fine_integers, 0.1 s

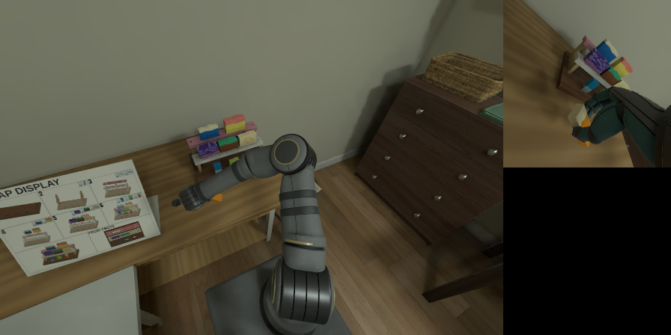R 503 82 61, 9 -11 -99, 87 -48 13, 27, tips 13 20 104, 20 60 105, 5 59 105. Base. Camera 12 126 735, 61 -28 -74, -41 -91 0
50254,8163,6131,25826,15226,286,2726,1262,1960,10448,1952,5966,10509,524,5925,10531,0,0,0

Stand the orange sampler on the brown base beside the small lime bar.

51849,4553,7306,27178,13105,2076,1218,1314,3355,10118,1943,5304,10329,461,5152,10252,-11,2,0
